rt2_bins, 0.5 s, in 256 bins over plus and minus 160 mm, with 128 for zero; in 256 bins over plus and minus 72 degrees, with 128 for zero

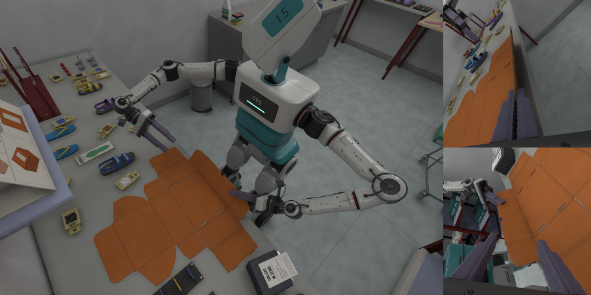R 483 -178 972, -31 82 -48, 39 -35 -85, 70. L 384 149 878, 27 -87 -40, -78 5 -63, 3. Base. Camera 777 431 1730, -47 -45 -76, -74 67 6

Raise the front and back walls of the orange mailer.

0 138 127 112 133 164 111 115 150 128 137 131 173 129 255 128 128 128
